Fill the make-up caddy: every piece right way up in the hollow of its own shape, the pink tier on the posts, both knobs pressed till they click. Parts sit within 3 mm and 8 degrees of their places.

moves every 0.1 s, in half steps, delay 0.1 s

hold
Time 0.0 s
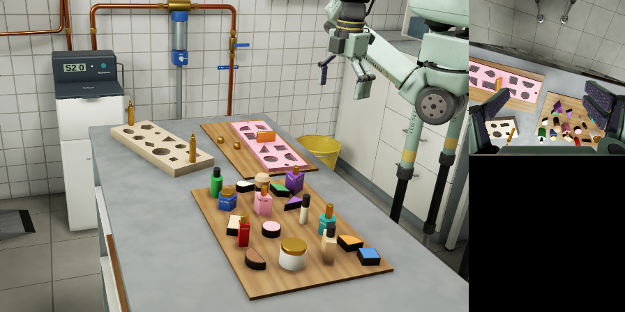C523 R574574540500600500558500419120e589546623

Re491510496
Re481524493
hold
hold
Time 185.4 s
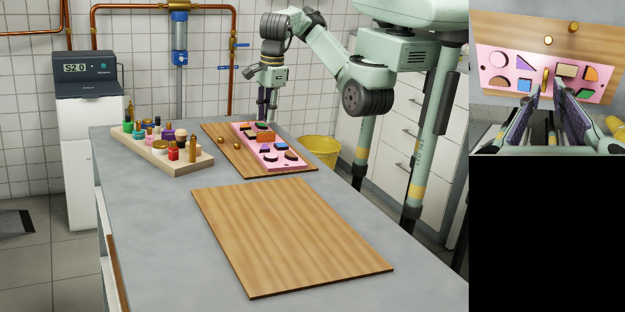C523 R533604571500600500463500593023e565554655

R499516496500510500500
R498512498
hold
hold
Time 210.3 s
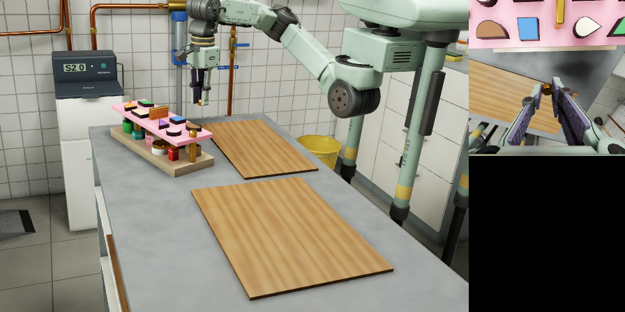C523 R481592576501600500445501583018e540548640

R390492524502568502500
R390498524502566502500
R392502525502566502500
R390506524502568502500
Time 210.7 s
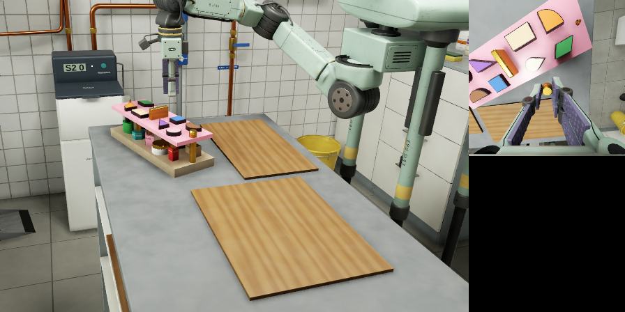C523 R459590581502600500489501599018e530547629

R398508522501560504500
R411510520503548505500
R428510517502532502500
R447512511502514502500
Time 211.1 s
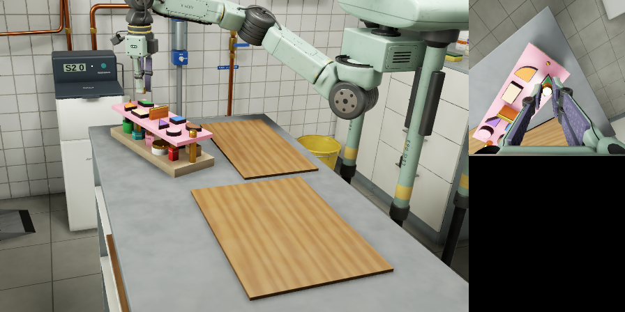C523 R439591585501600499529500596018e519551615

R468514508
R483514505
R493512503
R498508500
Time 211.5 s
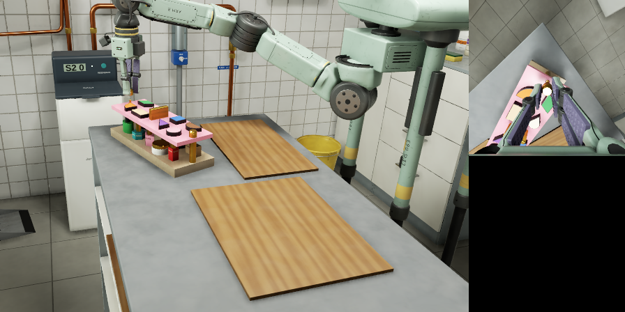C523 R433593586500600500532500595018e517553612

hold
hold
hold
R500502500
R502504502
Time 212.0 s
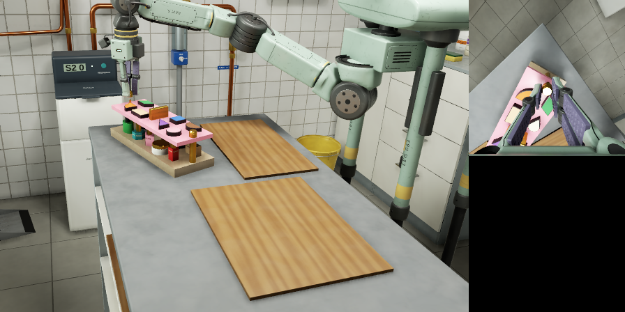C523 R433594586500600500532500595018e517554612

R504508503
R502508502
R500508500
R500508500
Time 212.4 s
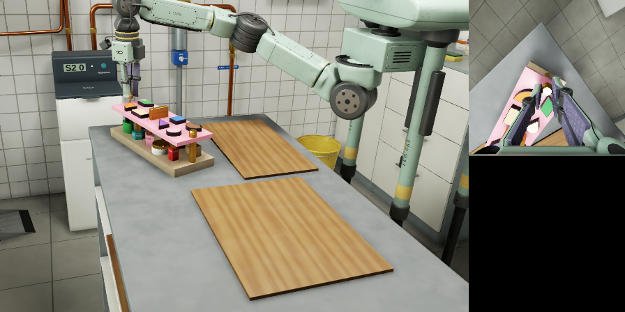C523 R433596587500600500532500595018e517554613

R500510500
R500510500
R500508500
R500510500
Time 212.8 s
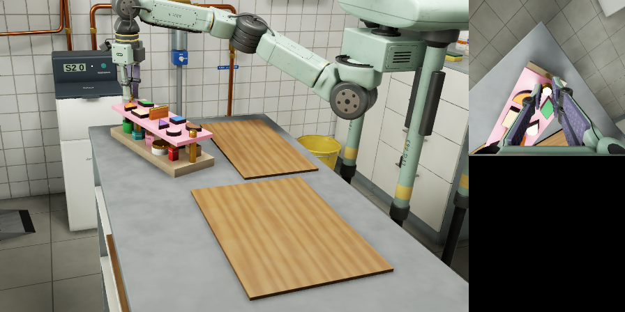C523 R433597587500600500532500595018e517555614

R500512500
hold
hold
hold
hold
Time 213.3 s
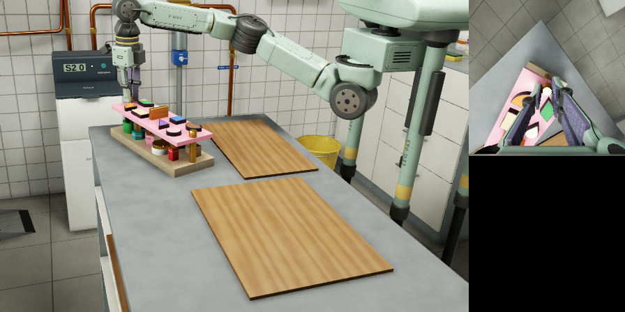C523 R433599587500600500532500595018e517555615

R498502500
R498506500
R500510500
R500514500
R500518500
R498522500
R498524500
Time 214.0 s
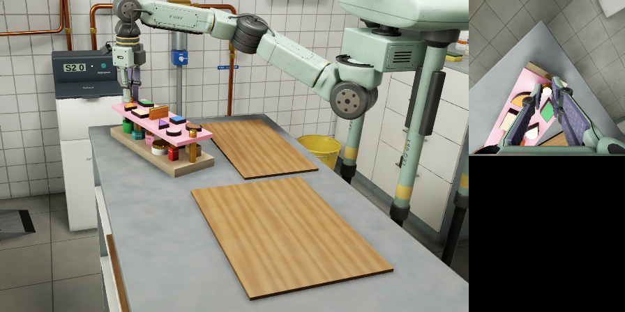C523 R433599587499600500532500595018e517555615

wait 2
R498518500
R498512500
R498510500
R498506500
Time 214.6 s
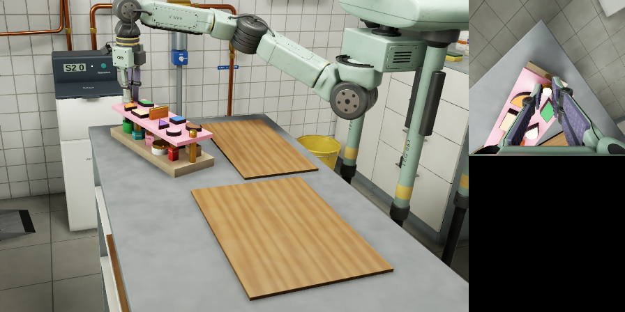C523 R433599587500600500532500595018e517555615

R498502500
R498500500
hold
hold
hold
hold
hold
R498498500
R498496500
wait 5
R500500500
hold
